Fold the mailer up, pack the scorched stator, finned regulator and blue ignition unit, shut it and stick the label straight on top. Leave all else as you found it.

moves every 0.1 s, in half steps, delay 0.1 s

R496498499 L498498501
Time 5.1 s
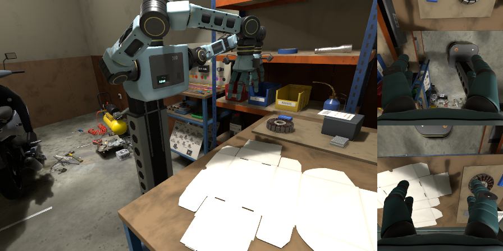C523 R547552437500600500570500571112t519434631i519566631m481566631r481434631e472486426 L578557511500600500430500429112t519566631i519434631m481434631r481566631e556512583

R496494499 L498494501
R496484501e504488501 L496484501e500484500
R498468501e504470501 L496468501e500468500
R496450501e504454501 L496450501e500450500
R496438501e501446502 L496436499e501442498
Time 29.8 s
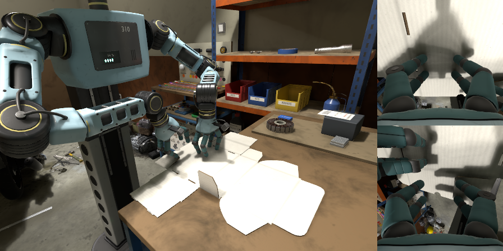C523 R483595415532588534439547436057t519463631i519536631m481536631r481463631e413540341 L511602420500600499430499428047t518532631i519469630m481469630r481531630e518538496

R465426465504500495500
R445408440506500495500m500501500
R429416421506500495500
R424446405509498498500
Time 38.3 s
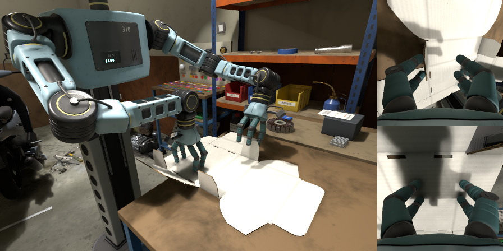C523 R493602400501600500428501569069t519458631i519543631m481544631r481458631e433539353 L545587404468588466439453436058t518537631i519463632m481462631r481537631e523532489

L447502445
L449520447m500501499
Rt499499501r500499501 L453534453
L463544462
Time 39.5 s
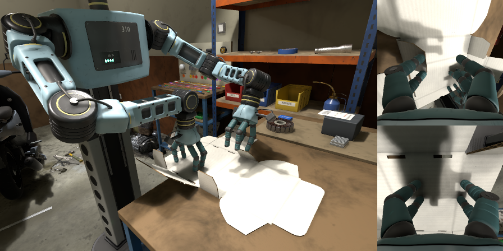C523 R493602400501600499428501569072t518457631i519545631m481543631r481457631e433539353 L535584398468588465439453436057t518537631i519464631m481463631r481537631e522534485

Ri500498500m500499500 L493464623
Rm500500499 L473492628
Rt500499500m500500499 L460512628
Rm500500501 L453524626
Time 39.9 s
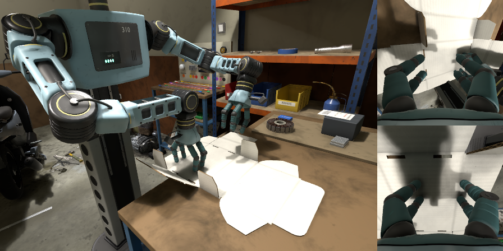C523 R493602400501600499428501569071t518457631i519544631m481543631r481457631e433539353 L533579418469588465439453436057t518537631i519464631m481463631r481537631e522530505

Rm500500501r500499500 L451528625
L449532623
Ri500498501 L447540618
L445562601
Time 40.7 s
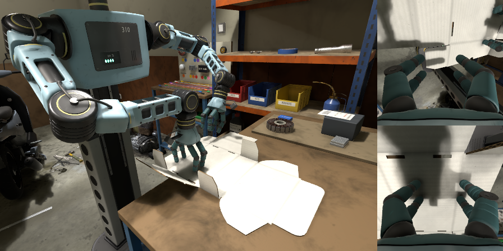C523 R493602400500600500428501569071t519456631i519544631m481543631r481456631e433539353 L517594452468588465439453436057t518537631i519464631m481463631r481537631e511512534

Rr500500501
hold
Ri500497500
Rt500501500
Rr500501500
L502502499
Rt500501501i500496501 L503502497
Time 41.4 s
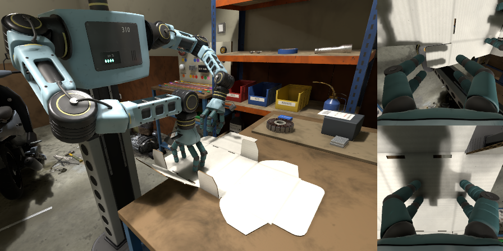C523 R493602400501600500428501569071t518457631i519544631m481543631r481457631e433539353 L517595452468588466439453436057t518537631i519464631m481463631r481537631e511512535

Rm500500501
Rr500501501
hold
hold
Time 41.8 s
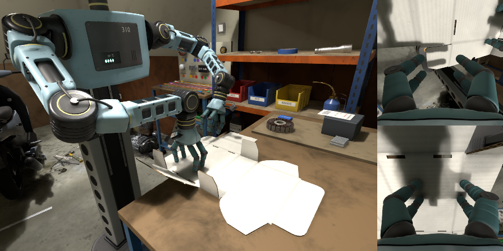C523 R493602400500600500428501569071t518457631i519544631m481543631r481457631e433539353 L517595452468588466439453436057t518537631i519464631m481463631r481537631e511512534

Ri500495500 L499528496
L501552490
L494552484
Rt500501500r500501500 L485530479
R496514499 L476510474
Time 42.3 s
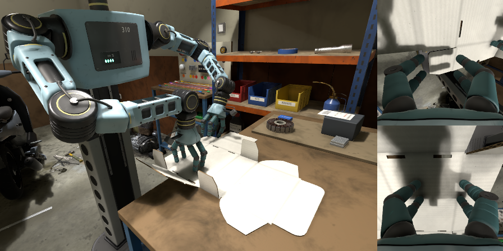C523 R493602400501600500428501569070t518457631i519543631m481543631r481457631e433539353 L517602451467588466439453436057t518537631i519464631m481463631r481537631e511517532

L472496473
L479478479m500500501
L487456486500502500500
L489440488
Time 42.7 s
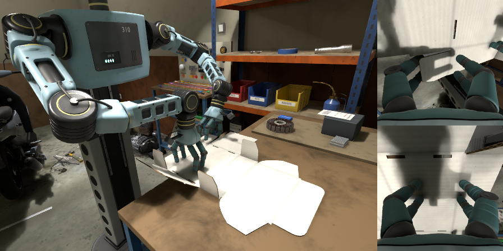C523 R493602400501600500428501569070t518457631i519543631m481543631r481457631e433539353 L514602447468588466439453436058t518537631i519464631m481462631r481537631e511520531

L485434481
L474438474
L466446465m500502500
L459458457m500503500
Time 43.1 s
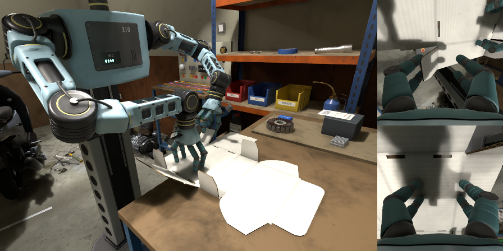C523 R493602400501600500428500569070t518457631i519543631m481543631r481457631e433539353 L512593445467588466439453437058t518537631i519463631m481462631r481537631e512516532

L452470450
L447486445
L446502442m500502499
Rm500500499 L447520445m500502499
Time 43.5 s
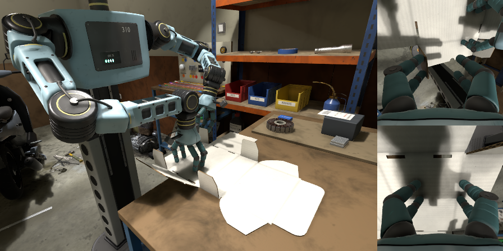C523 R493602400500600500428500569070t518457631i519543631m481543631r481457631e433539353 L504586437467588466439453437058t518537631i519463631m481463632r481537631e513520529

L451534452i500501501
L461542462m500500499
Rt501502501 L471544473m500499500
Rm500500501 L484534483
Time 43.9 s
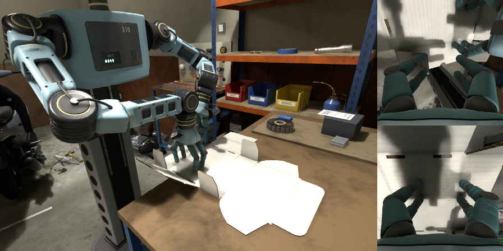C523 R493602400501600500428501569070t518457631i519543631m481543631r481457631e433539353 L496591428467588466439453437059t518537631i519462631m481465631r481537631e512530522

L493516494
Ri500497501 L510486515497498503500i500501500
R496510499r500502500 L524460538494500505500
R496496499 L537450559491500508500
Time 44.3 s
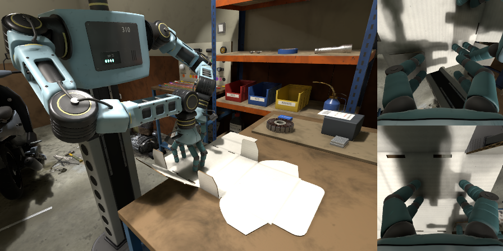C523 R493602400501600499427501569070t519457631i519543631m481543631r481457631e433539353 L494594427467588466439452437057t518537631i519464632m481463631r481537631e512533521

R503482497t500502500r500501500 L541456573488500511500i500500499
R542482493r500499500 L541478581488500513500
R578490492t499500500i500501500r500499500 L531502584488500513500i500499500
R573506494500502500500 L516534573488500511500i500499500
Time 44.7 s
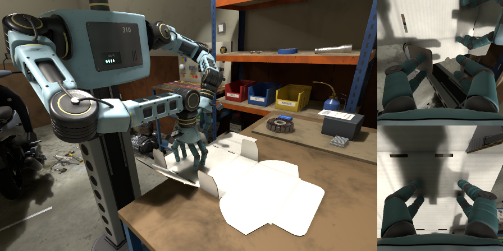C523 R495600400500600500427500569066t519459631i519540632m481543631r481458631e434539353 L501587438462584461442445440057t518537631i519464631m481463631r481537631e511518532

R542516498t500498500i500503500 L498562556491500508500
R513520500 L482582524494500505500
R501522498 L471584498
L470560481
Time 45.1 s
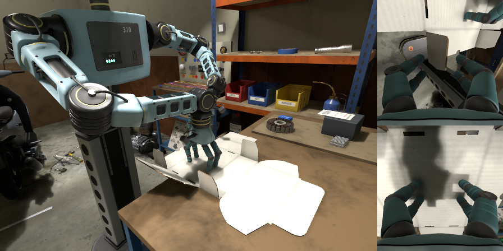C523 R504602399499600500428500569069t519458631i519542632m481543631r481457631e440537359 L502595448457579456445439443058t518537631i519463631m481463631r481537631e509512536

Ri500501500 L472530475
R497518497t500499500 L476510474
Ri500501500 L476498474
L482480482
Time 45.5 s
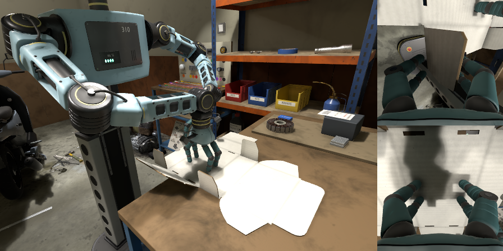C523 R504602399500600500428500569069t519458631i519542631m481543631r481457631e440537359 L497603445457579456445438443058t518537631i519463631m481463631r481537631e508521533

Ri500501500r500499500 L488462490
Rt499498500 L497450495
R496518499 L502444492
Ri500502500 L510444488i500504500
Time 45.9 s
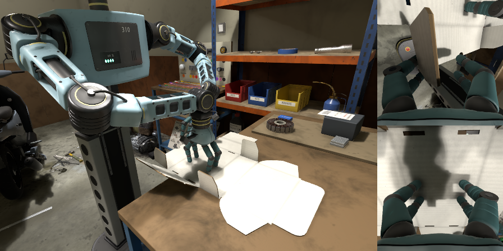C523 R504602399500600500428500569069t519458631i519543631m481543631r481458631e440537359 L495598443458579456445439443062t518537631i519459631m481463631r481537631e509519534

L518446482i500508500
L524452476i500510500
L527456471i500512499
Rr500499501 L533464466i500514499
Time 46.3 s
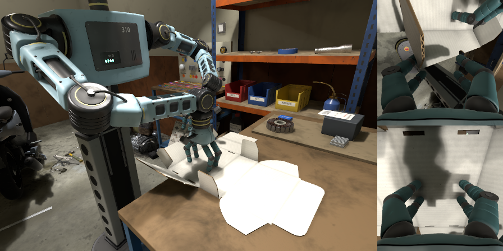C523 R504602399500600500428500569069t519457631i519542631m481543631r481457631e440537359 L498590440457579456446438443066t518537631i519455631m481463631r481537631e510516534

L537466467i500515499
L536452492i500516499
L538432520499500496500i500515499
Rr500498500 L562430524505498485500i500511498
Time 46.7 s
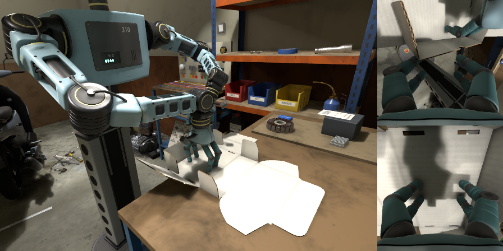C523 R504602399500600500428500570070t518457631i519542631m481543631r481457631e440537359 L503584436457579456446438443059t518537631i519462631m481463631r481537631e512518532

Ri500503500 L588442507511496470500i500506499
Rt500499500 L598468471516496459500i500497500
L597492439521494450500i500492501
Ri500504501 L590508414522492446500i500491501e540588406
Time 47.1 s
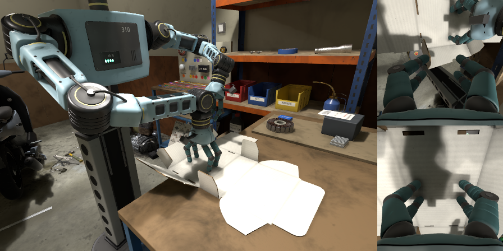C523 R504602399500600500428500570070t518457631i519542631m481543631r481457631e440537359 L516574438469586459439449439049t518537631i519472630m481463631r481537631e513512532

L585516402523490444500
L580518397521490444500
Rt501499501r500498501 L580518397521490444500
L580518397516492453500
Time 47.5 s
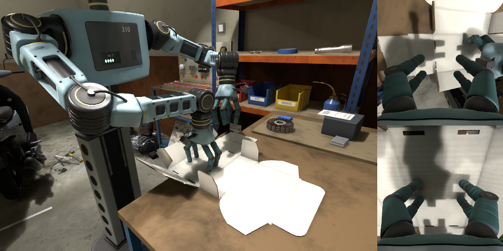C523 R504602399500600500428500570070t518457631i519543631m481543631r481457631e440537359 L531576424498595470431477432057t518537631i519464631m481463631r481537631e519526515

L578518404513494464500
L555514433507498477500
L529508465
hold
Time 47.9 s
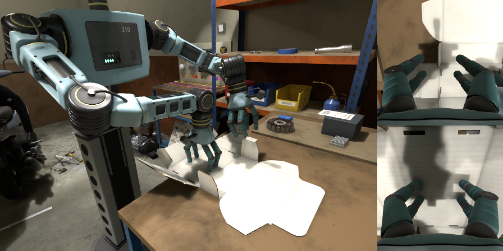C523 R505602399500600500428500569070t519457631i519543631m481543631r481457631e440537359 L545579408520596479431498428058t518537631i519463631m481463631r481537631e523532495

Rt500498500r500498500 L501502498
Ri500504500
hold
hold
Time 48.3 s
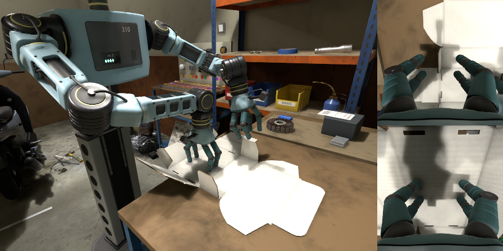C523 R505602399500600500428500569070t519457631i519543631m481543631r481457631e440537359 L546579407522595478430500428058t518537631i519463631m481463631r481537631e523532494

R494522500 L500514500t500494500i500506500m500506500r500494500
R493524502 L499528502t500496500
L499538504t500484497i500525495m500525495r500475495
Rt500499500i500505501r500499500 L499542504t500495500i500505500m500505500r500495500
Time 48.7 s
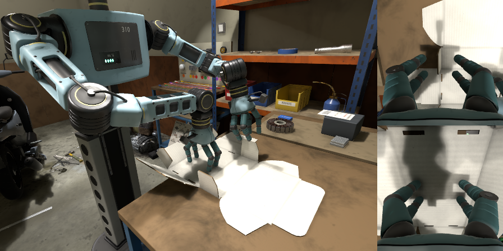C523 R504602400500600500428500569070t519456631i519542631m481542631r481456631e440537359 L546582407523595479430500428049t518533631i519468631m481468631r481532631e523532494

Ri500506501m500501500 L499542502t500496501i500503501m500502501r500498501
L499544502t500501501
L500544500i500498501m500498501r500502501
Rt500501500i500507500m500502500r500501500 L500542500
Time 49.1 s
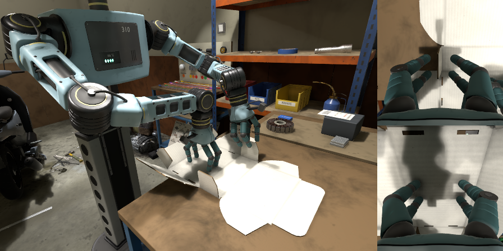C523 R504602400500600500428500569070t519456631i519541631m481542631r481456631e440537359 L546589407522595479430500428036t518526631i519474631m481474631r481526631e521534494

L500528500
Ri500508501 L500514500
Rm500502501
hold
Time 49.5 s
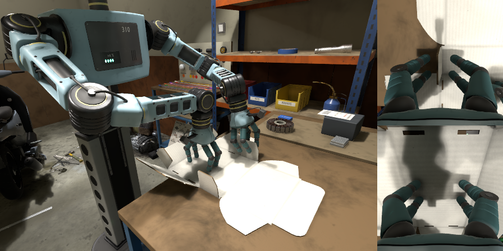C523 R504602399500600500428500569070t519457631i519542631m481543631r481456631e440537359 L546594407522595479430500428036t518526631i519474631m481474631r481526631e520536494

hold
Ri500508500
hold
Rm500502500r500501501 L499500502
R493524502t500501500
L499500502
Ri500509500
Rm500503500
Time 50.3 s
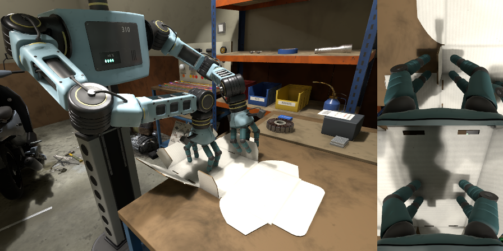C523 R504602399500600500428500569070t519457631i519542631m481543631r481457631e440537359 L546594407523595478430500428036t518526631i519474631m481474631r481526631e520536494

Rt500501501r500501501
hold
Lt500484500i500511501
Lt500478498i500517497
Li500517496
Ri500509500r500501500 Li500518494
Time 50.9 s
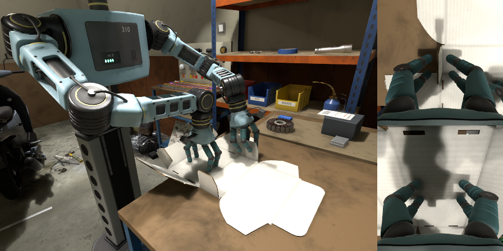C523 R504602399500600500428500569070t519457631i519542631m481543631r481457631e440537359 L546594408523595478430500428016t518514631i519482631m481474631r481526631e520536494

Li500513496
Lt500496499i500515494
Ri500510500 Lt501494498i500516492
Rm500503501 Lt501491497i500516492
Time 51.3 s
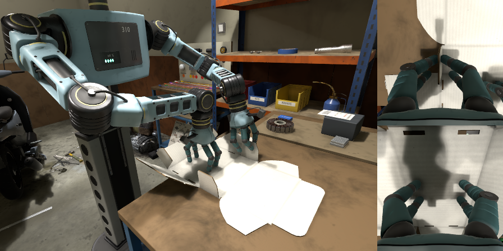C523 R504602399500600500428500569070t519457631i519543631m481543631r481457631e440537359 L546594407523595478430500428000t518507630i519492629m481474631r481526631e520536494

Rr500502500 Lt501487495
Lt500485494
Lt500483492
Rt500501500i500505500
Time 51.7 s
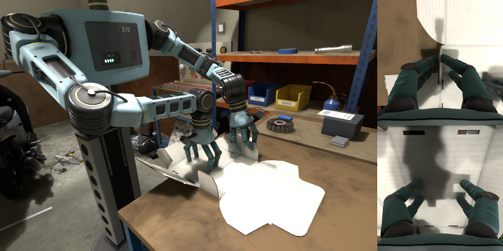C523 R504602399500600500428500569072t519457631i519545631m481543631r481457631e440537359 L546594407522595478430500428000t519506631i519493629m481474631r481526631e520536494

Rt500504500i500496500m500496500r500506500
Rt500509500i500484501m500488500r500513500
Rt500514499i500475499m500479498r500521498
Rt500515499r500521498
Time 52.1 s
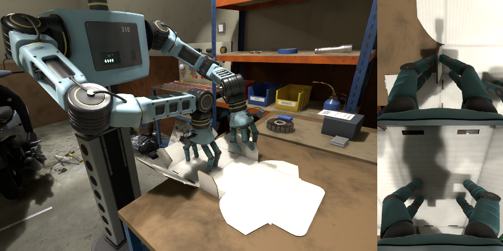C523 R504602400501600500428500569078t519456631i519550631m481542631r481457631e440537359 L546594408522595478430500428000t519504630i519491630m481474631r481526631e520536494

Rt500509500i500480499m500487499r500513499
Rt500501501i500486500m500499501r500503501
Rt500498501i500490500m500507501r500496501 L501502498
Rt500497501i500494501m500509502r500494502
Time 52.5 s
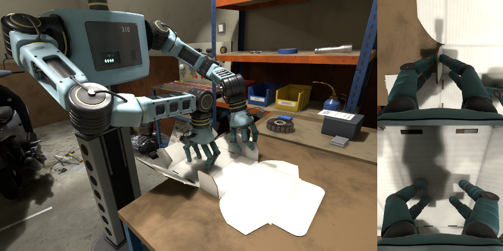C523 R504602400500600500428500569061t519465630i519542630m481527630r481470630e440537359 L546594408522595478430500428000t519504630i519491630m481474631r481526631e520536494

Rt500496501i500496501m500511502r500492501
Rt500495501i500497501m500511502r500492501
Ri500498501m500512502r500491501
Rt500494501i500499501m500512501r500491501 L500500500
Rm500513501 L492494506
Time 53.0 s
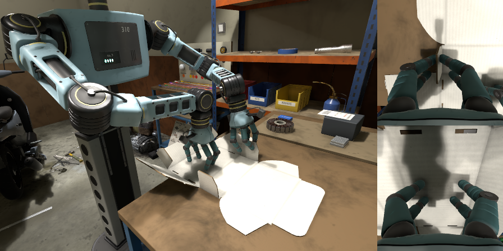C523 R504602400500600500428500569061t519464631i519541631m481528630r481467631e440537359 L546594408523595478430500428000t519504630i519491630m481474631r481526631e520536494

Ri500500501 L484486512
Rr500492501 L476482518
Rt500494500 L471482521
L467484521
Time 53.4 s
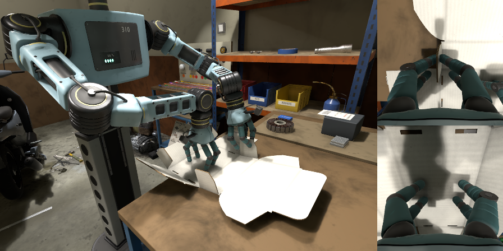C523 R504602400500600500428500569061t519465631i519541631m481534630r481466631e440537359 L543591409523595478430500428000t519504630i519490630m481474631r481526631e520535496

L464488523
L464492525
L465496525
Rm500506501 L475500520
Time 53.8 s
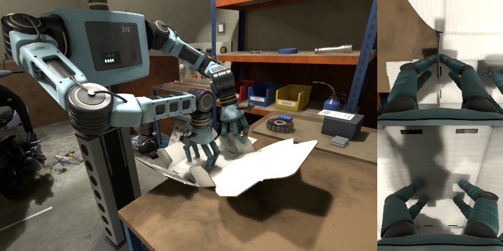C523 R504602400500600500428500569064t519461631i519542631m481535631r481467630e440537359 L538589413523595478430500428000t520503630i519490630m481474631r481526631e520535501

hold
hold
L496502501
hold
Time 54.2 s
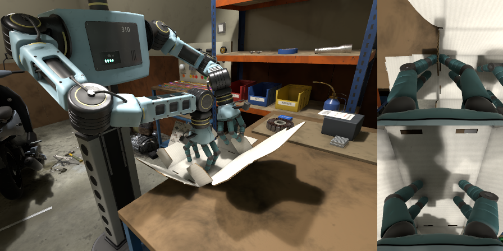C523 R504602400500600500428500569065t519461631i519542631m481535631r481467630e440537359 L536589415523595478430500428000t520503630i519490630m481474631r481526631e520534503

hold
hold
L489504509
L480506519
L472510525
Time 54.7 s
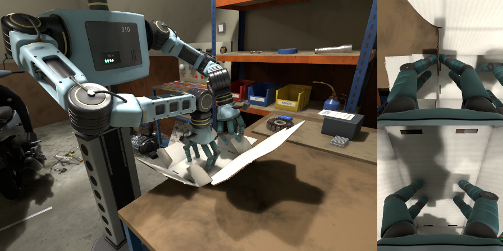C523 R504602400500600500428500569065t519461631i519542631m481535631r481467630e440537359 L535589415523595478430500428000t520503630i519490630m481474631r481526631e520534503

L469514528501498502500
L471518527
L474522526
L474526524
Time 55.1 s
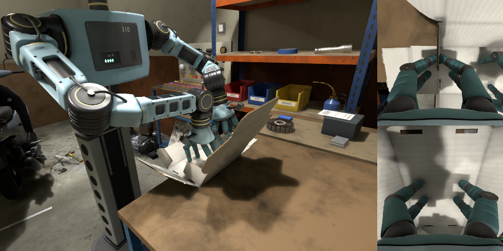C523 R504602400500600500428500569065t519461631i519542631m481535631r481467630e440537359 L531591419523595478431500428000t520503630i519490630m481474631r481526631e518534507

L477528522
L483522516
hold
hold
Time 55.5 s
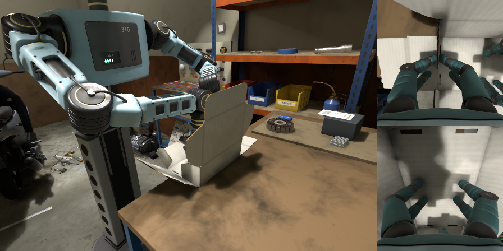C523 R504602400500600500428500569065t519461631i519542631m481535631r481467630e440537359 L527595423523595478431500428000t520503630i519489630m481474631r481526631e517534510

hold
L493510504
L490514505
L490514505
